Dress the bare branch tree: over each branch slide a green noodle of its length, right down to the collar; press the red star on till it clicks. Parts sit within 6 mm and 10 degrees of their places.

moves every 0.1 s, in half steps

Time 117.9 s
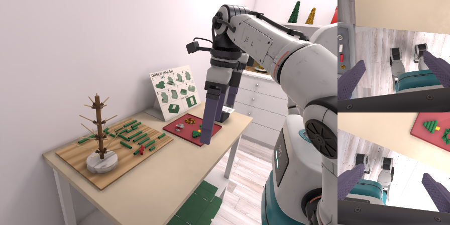C526 R567568431500600500540500592128e630527463 L533568366500600500540500592128e554523298

hold
R500496500 L500496500
R500488500e500488500 L500488500e500488500
R500476500e500474500 L500476500e500474500
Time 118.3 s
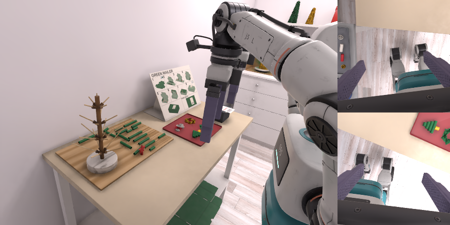C526 R567566431500600500540500592128e630526463 L533566366500600500540500592128e554522298

R500466500e502464501 L500466500e500464500
R500458500e500460500 L500458500e500460500
R500448500e497456498 L500448500e500458503
R500450500e497456498 L502450501e500458503
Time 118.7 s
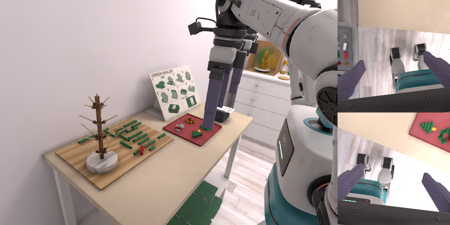C526 R567555432500600500540500592128e630517463 L533555366500600500540500592128e554513298

R500458500e500458500 L500458500e502458501
R500460500e500460500 L500460500e500458500
R500458500e500460500 L500458500e500460500
R500462500e500460500 L500462500e500460500
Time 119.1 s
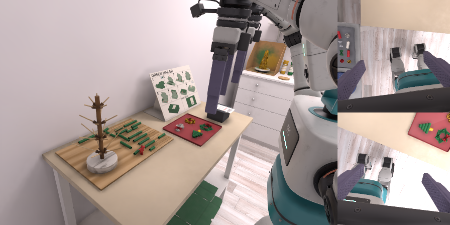C526 R567546432500600500540500592128e630508462 L533546366500600500540500592128e554504299

R500462500e500460500 L500462500e500460500
R500460500e500460500 L500460500e500460500
R500458500e500460500 L500458500e500460500
R500460500e500460500 L500460500e500460500
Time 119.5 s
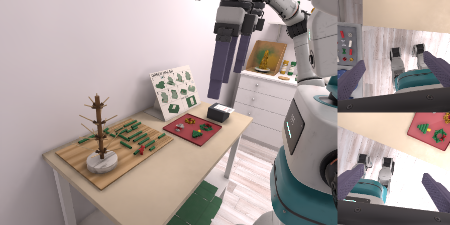C526 R567537432500600500540500592128e630499462 L533537366500600500540500592128e554495299

R500462500e500460500 L500462500e498460499
R500462500e500460500 L500460500e498460499
R500460500e500460500 L500460500e500460500
R500460500e500460500 L500460500e500460500
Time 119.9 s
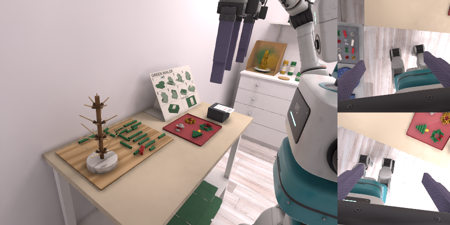C526 R567529432500600500540500592128e630490462 L533529366500600500540500592128e554487299

R500462500e500460500 L500462500e500460500
R500468500e500462503 L500468500e500460497
R500478500e502468504 L500478500e499466494
R500490500e500482503 L500490500e500482497
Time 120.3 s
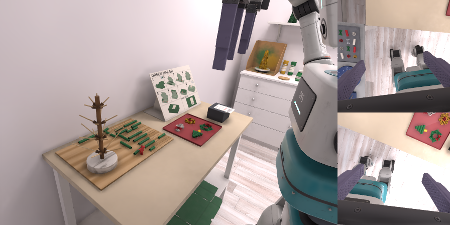C526 R567523431500600500540500592128e630482463 L533523366500600500540500592128e554478298

hold
hold
hold
hold
B501500503
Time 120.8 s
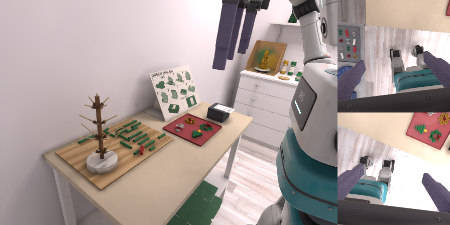C526 R567523431500600500540500592128e630481463 L533523366500600500540500592128e554478298

B505500515
B511500533
R496500499 L497500498 B516501549
R494500498 B518501556
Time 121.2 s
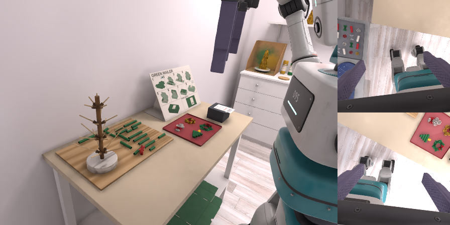C526 R557523428500600500532500595128e617481465 L529522360500600500531500595128e556478293

B517501555
B514501544
B509500527
hold
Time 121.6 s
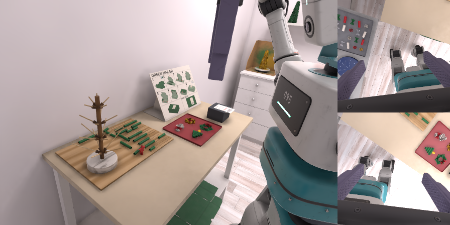C526 R541523419500600500518500598128e597481464 L523523348500600500518500598128e559478286

R505500504 B500500501
L503498502 B500500502
B501500505
B502500506
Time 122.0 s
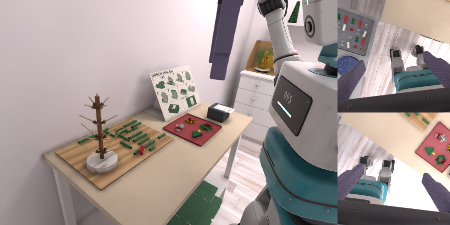C526 R542523419500600500518500598128e596481464 L524522347500600500517500598128e560478286

B503500508
B503500509
B503500511
B504500512
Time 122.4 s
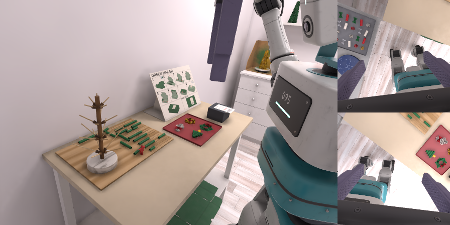C526 R539523417500600500515500599128e592481464 L523522345500600500514500599128e561478285

B505500513
B505500514
B504500515
L500500500 B505500516
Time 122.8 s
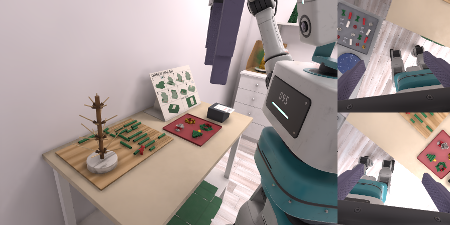C526 R534523414500600500510500599128e586481463 L522522341500600500510500600128e562478283

B505500517
B505500517
B506500517
B506501517
